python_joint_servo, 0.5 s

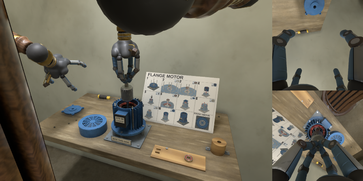R joints 26 95 -96 117 92 -82 1, 538 13 312, 0 0 -100, 0 100 0, 8, tips 0 -13 179, 14 0 179, 0 15 180, -14 0 179. L joints 75 101 -128 146 5 -76 54, 580 412 288, 77 27 -57, -54 75 -38, 190, tips 0 105 179, 105 0 179, 1 -104 179, -105 0 179. Torso joints 416. Base. Camera -138 -316 569, 85 35 -39, 37 -93 -2
right.servo_j([0.454, 1.659, -1.671, 2.050, 1.601, -1.439, 0.015])
right.gripper.move(0.008)
right.move_thumb(0.000, -0.013, 0.179)
right.move_index(0.014, 0.000, 0.179)
right.move_middle(0.000, 0.015, 0.180)
right.move_ring(-0.014, 0.000, 0.179)
left.servo_j([1.311, 1.758, -2.231, 2.545, 0.093, -1.328, 0.946])
left.gripper.move(0.190)
left.move_thumb(0.000, 0.105, 0.179)
left.move_index(0.105, 0.000, 0.179)
left.move_middle(0.001, -0.104, 0.179)
left.move_ring(-0.105, 0.000, 0.179)
torso.move(0.416)
base.move(0.000, 0.000, 0.000)

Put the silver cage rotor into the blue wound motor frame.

right.servo_j([0.457, 1.619, -1.718, 2.057, 1.542, -1.416, 0.025])
right.gripper.move(0.000)
right.move_thumb(0.000, 0.012, 0.162)
right.move_index(-0.022, 0.000, 0.152)
right.move_middle(0.000, -0.022, 0.153)
right.move_ring(0.019, 0.000, 0.154)
left.servo_j([1.308, 1.746, -2.244, 2.538, 0.078, -1.331, 0.946])
left.move_ring(-0.106, 0.000, 0.179)
torso.move(0.423)
